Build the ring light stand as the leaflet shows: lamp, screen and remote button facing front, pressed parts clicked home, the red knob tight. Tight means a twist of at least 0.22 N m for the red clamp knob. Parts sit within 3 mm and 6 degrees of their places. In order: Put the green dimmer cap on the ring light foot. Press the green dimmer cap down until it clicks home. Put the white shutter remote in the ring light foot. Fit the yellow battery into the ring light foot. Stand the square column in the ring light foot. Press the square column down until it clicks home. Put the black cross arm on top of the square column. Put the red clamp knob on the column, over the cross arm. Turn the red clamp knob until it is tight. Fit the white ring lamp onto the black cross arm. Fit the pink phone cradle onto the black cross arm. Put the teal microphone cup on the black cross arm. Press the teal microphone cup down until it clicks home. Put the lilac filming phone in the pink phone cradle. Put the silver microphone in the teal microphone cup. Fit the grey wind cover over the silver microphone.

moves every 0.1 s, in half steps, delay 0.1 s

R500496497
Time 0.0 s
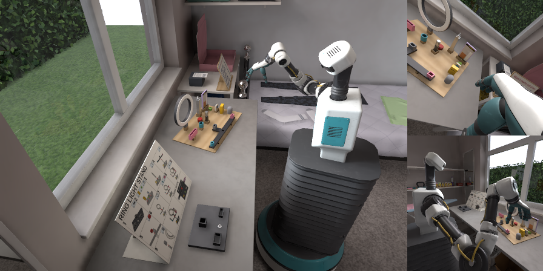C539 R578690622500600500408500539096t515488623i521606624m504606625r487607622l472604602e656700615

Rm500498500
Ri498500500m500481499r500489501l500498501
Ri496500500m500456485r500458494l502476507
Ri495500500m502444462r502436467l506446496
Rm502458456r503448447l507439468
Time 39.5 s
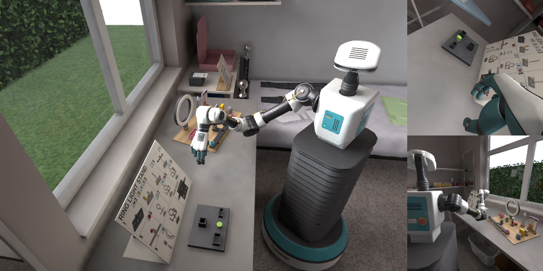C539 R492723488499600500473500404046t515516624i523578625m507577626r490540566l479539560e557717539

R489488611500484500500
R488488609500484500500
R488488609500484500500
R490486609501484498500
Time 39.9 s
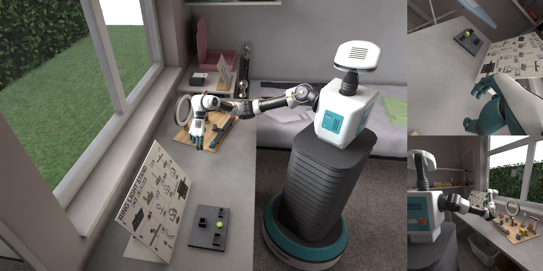C539 R489721512499600500485500401046t515516624i523578625m507577626r490540566l479539560e556707564

R490486609501484498500
R490486606500484500500
R489486601500484500500
R491486587500486500500
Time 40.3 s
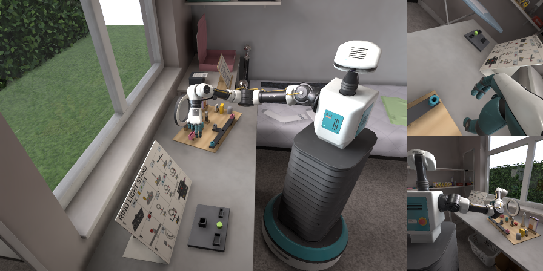C539 R486719535499600500497500400046t515516624i523578625m507577626r490540566l479539560e557695578

R494486570500490500500
R497488555500492500500
R501490540500494500500
R503494520
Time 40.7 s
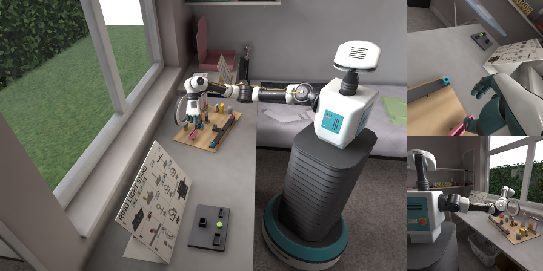C539 R484717549500600499505499400046t515516624i523578625m507577626r490540566l479539560e556690579

hold
R506498499503500500500
hold
hold
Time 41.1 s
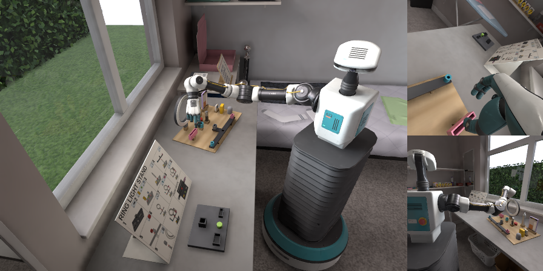C539 R484716551500600500506500400046t515516624i523578625m507577626r490540566l479539560e556689579

B500500499
B502500493
B505500480
R503496500 B508500465
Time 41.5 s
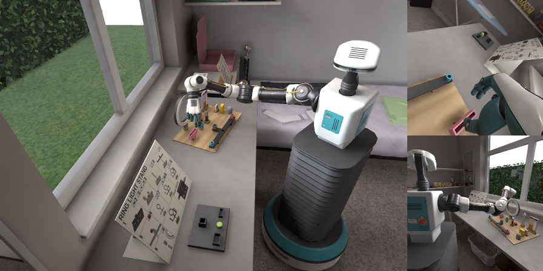C539 R485716554500600500504500400046t515516624i523578625m507577626r490540566l479539560e556689579

B511500452
B513500442
B515499434
B516499429
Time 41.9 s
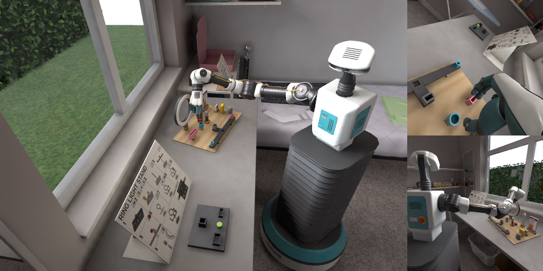C539 R490716581500600500486500401046t515516624i523578625m507577626r490540566l479539560e566689594

B516499428
B516500429
B515500435
B513499443
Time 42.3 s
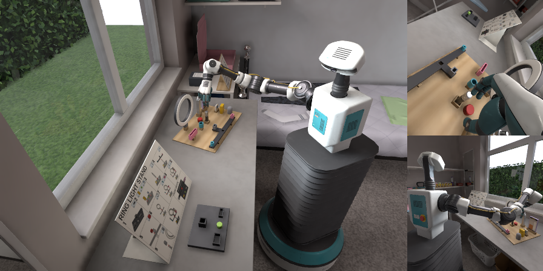C539 R502717609500600500468500405046t515516624i523578625m507577626r490540566l479539560e577689606

B510499452
B507500464
B505500478
hold
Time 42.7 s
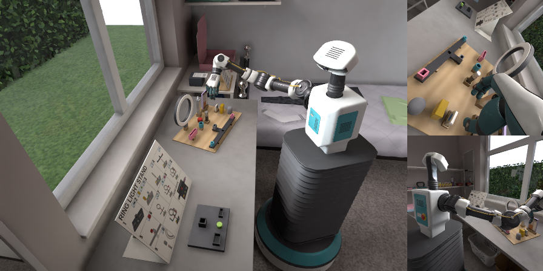C539 R513717627500600500455500411046t515516624i523578625m507577626r490540566l479539560e588689615

hold
hold
hold
R506514499
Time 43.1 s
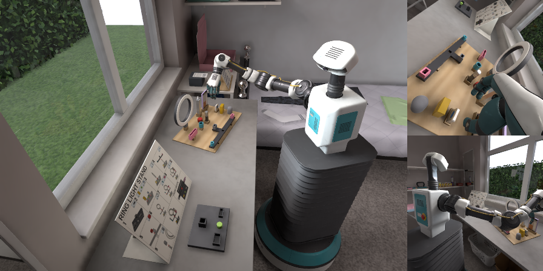C539 R514716627500600500455500411046t515516624i523578625m507577626r490540566l479539560e589689615

R507532500
R509550501
R509560501
R510560500
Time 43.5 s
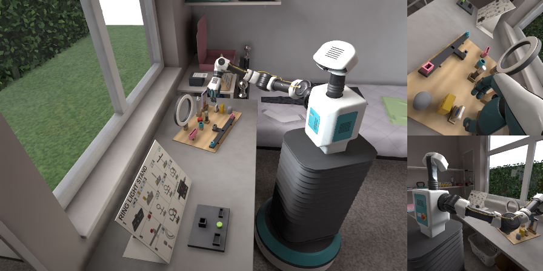C539 R514725628500600500455500411046t515516624i523578625m507577626r490540566l479539560e592691616

R508550499
R504538498
R502526497
R504512498
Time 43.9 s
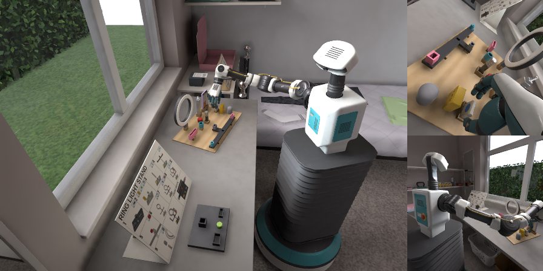C539 R515737628500600500455500411046t515516624i523578625m507577626r490540566l479539560e594695616

hold
hold
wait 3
R505494496
hold
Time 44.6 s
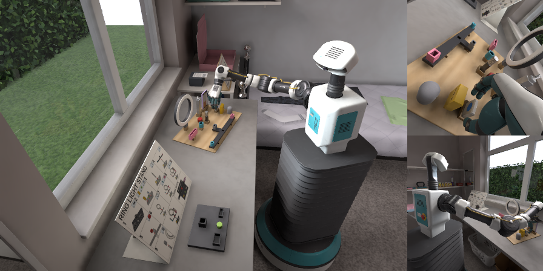C539 R515737628500600500455500411046t515516624i523578625m507577626r490540566l479539560e594695616

hold
hold
Rt502512501i498488501m497487500
hold
Rt501510500i498489500
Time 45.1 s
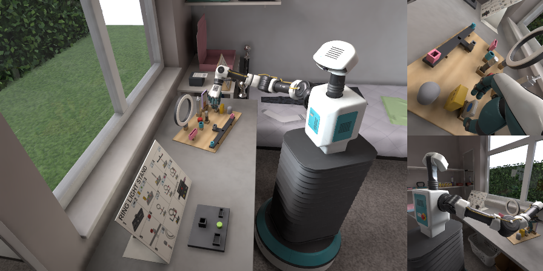C539 R515737628500600500455500411042t515518625i523576625m506575626r490540566l479539560e594694616

Rt500506499m500495499
Rt500508498m501493498
Rt501512497i500498499m501491497
Rt501514496i500497499m501489496
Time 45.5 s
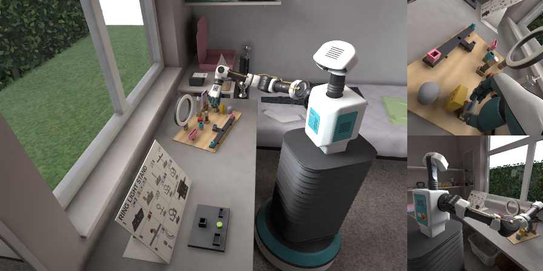C539 R515737628500600500455500411026t516525625i521566626m504567626r490540566l479539560e594694616

Rt501517495i500496499m500487494
Rt501518494i499495499m500485493
Rt501520494i499495499m500484492
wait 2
R502482497
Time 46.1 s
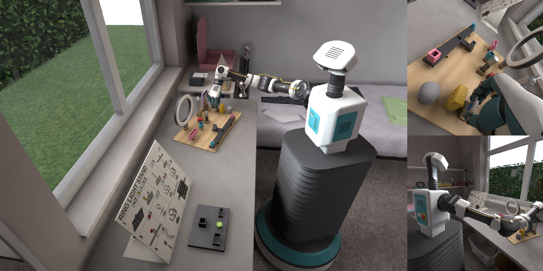C539 R515737628500600500455500411023t517527624i521564625m502566625r490540566l479539560e594695616

R502468497
R504462495
R504468488t498504500i500502500m503498500
R500474476t495505500i500503500m505498501
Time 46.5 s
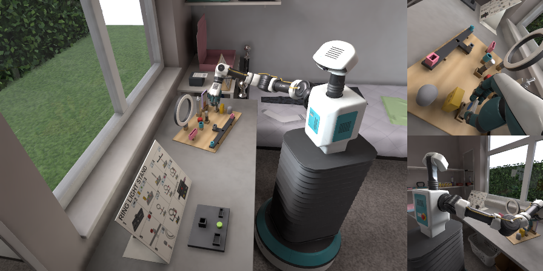C539 R515732628500600500455500411022t519527624i521564625m502565625r490540566l479539560e594692617

R496478460t494506500i500504501m505497502
R493476441t495509499m504493500
R489474423500498500500t497511498m500489497
R485472408t499513496i500498500
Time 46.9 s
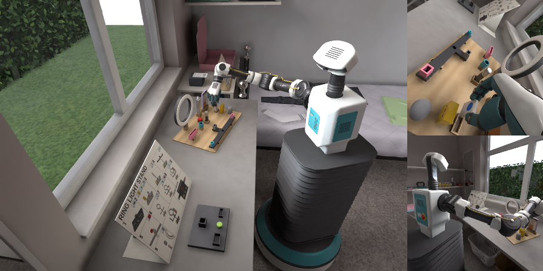C539 R513727618500600500455500411027t513526626i521568626m508569628r490540566l479539560e596692618

R481474400499498502500
R479476396499498502500t499503498i500496499
R477482395500498500500t500505497i499494498
R476486396498498499500t500508497i499493497
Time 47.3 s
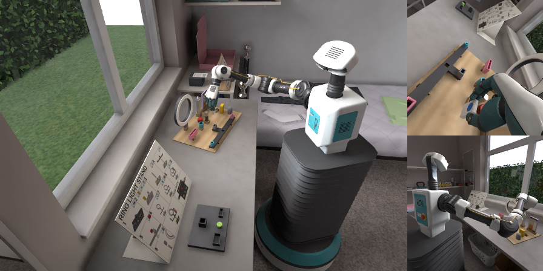C539 R509723600500600500456500410026t513526625i521566626m507569628r490540566l479539560e593697614

R475488398498498499500t502514496i499494497
R476492396500498500500t503519496i500496499
R476496394t502519496i500500501
R476500396500498500500
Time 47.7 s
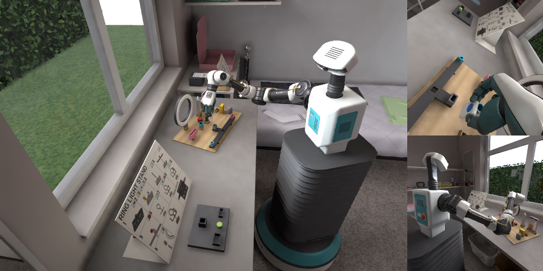C539 R503722577501600500458500409023t514525624i521561623m507567627r490540566l479539560e581709600

R476502396500496500500
R475506398
R476510396
R480512402502498501500
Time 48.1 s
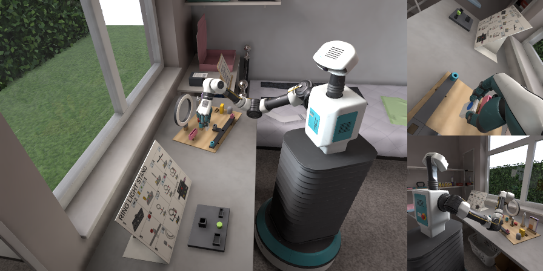C539 R497723555501600500459500409022t515529624i521563625m507570628r490540566l479539560e571717579

R481512410
R483512421
R485510435499498502500
R492506450
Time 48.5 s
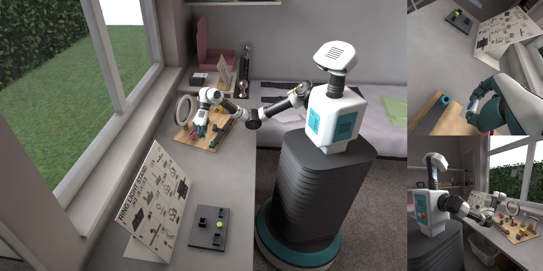C539 R493726536501600500460501408022t515529624i521563625m507570628r490540566l479539560e565721558

R496502465
R498498479
hold
hold
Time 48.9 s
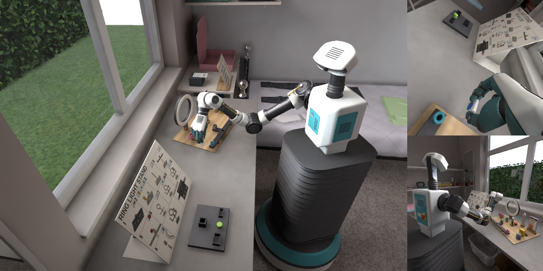C539 R491728528500600500461500408022t515529624i521563625m507570628r490540566l479539560e564721551

hold
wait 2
R502498501
hold
hold
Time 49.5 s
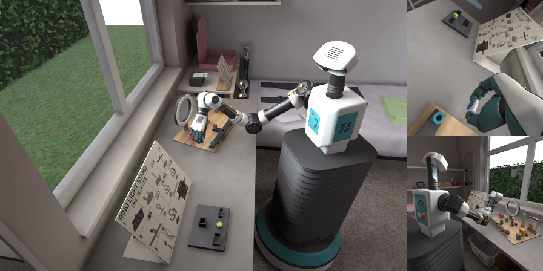C539 R491728528500600500461500408022t515529624i521563625m507570628r490540566l479539560e564721551

hold
B499503504
B494513514
B488525528
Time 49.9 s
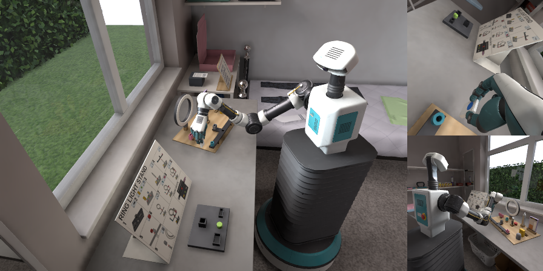C539 R491728526500600499462500408022t515529624i521563625m507570628r490540566l479539560e564721550

B483536541
B480543549
B478545552
B480541549
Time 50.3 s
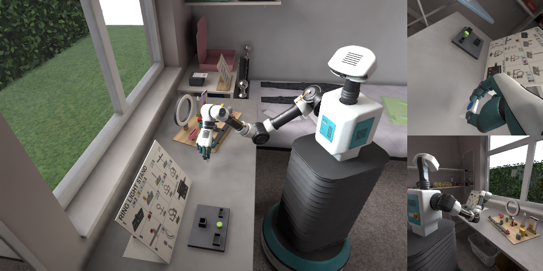C539 R501728491500600500474500403022t515529624i521563625m507570628r490540566l479539560e569721527

B484533540
B489523527
B495510512
hold
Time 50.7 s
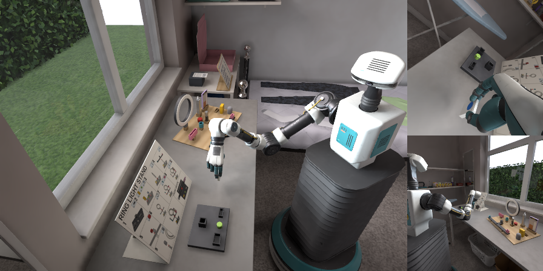C539 R512728463500600500484500401022t515529624i521563625m507570628r490540566l479539560e577721504

hold
hold
hold
hold
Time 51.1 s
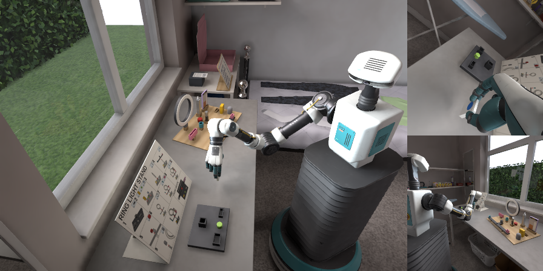C539 R510728466500600500484500401022t515529624i521563625m507570628r490540566l479539560e577721505

hold
hold
hold
hold
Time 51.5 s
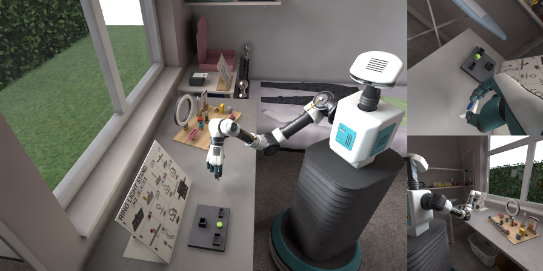C539 R511728465500600500484500401022t515529624i521563625m507570628r490540566l479539560e577721505

R504496478499500502500
R506494455498500503500
R505490432498498503500
R504488419496498505500
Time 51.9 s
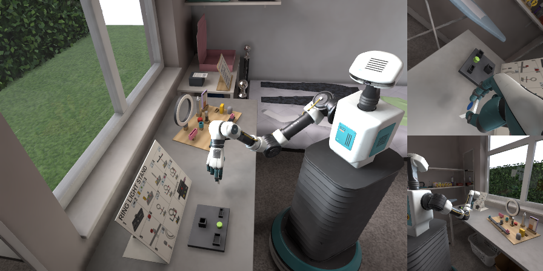C539 R511728459499600499484498401022t515529624i521563625m507570628r490540566l479539560e578721501

R505482407495498506500
R507478399495498506500
R507476399495498506500
R505482405495498506500
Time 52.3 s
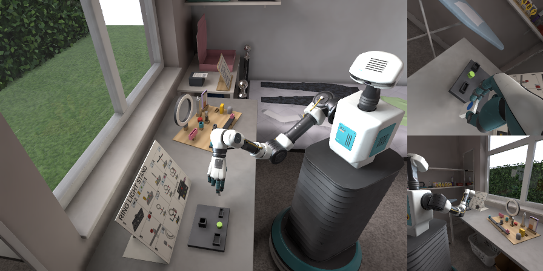C539 R512725438495600495486495401022t515529624i521563625m507570628r490540566l479539560e580716485

R505492417495500504500
R504504436495500504500
R503518462
R503522482
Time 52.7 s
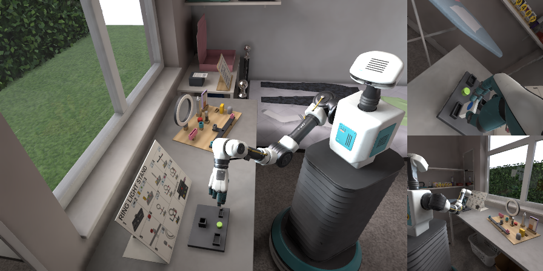C539 R512725421493599492487491401022t515529624i521563625m507570628r490540566l479539560e583711474

R505516494499500502500
R504504498
hold
hold
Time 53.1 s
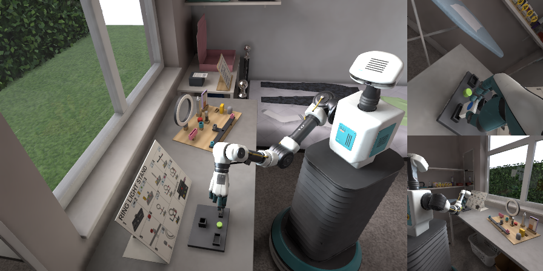C539 R512728420492599492487491401022t515529624i521563625m507570628r490540566l479539560e584713473

R504502501499498502500
R506506502498498503500
R504508501
R503506500
R503506500
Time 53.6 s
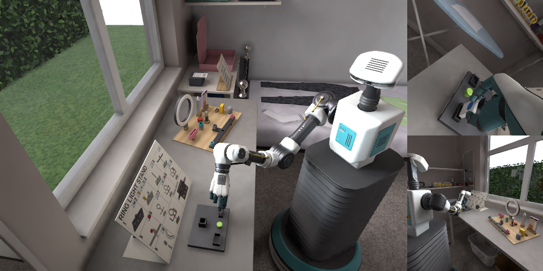C539 R512730421491599490488489401022t515529624i521563625m507570628r490540566l479539560e585714474

R503508500
R504508498
R504506498
R503502500
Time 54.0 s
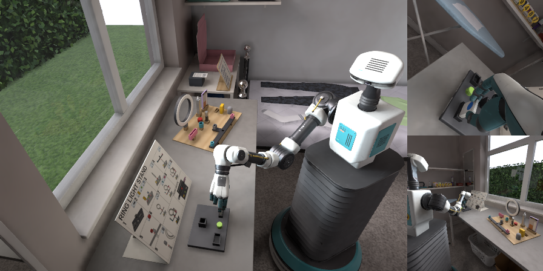C539 R512732421491599490488489401022t515529624i521563625m507570628r490540566l479539560e585715474

hold
hold
hold
R503502500
R503508500
